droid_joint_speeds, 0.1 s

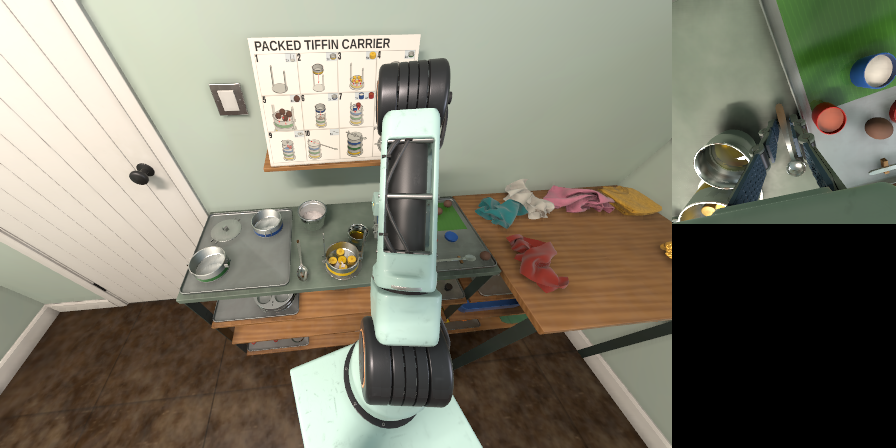R joints 22 43 -11 104 13 35 -20, 456 -244 21, 0 0 -100, -34 -94 0, 21. Torso joints 354. Base. Head -20 48. Camera -6 108 689, 63 -23 -74, -34 -94 0

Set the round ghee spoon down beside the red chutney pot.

[-0.06, -0.22, -0.06, 0.01, -0.05, 0.22, 0.06, 0.82, 0.000, 0.000, 0.000, 0.00, 0.00, 0.00]
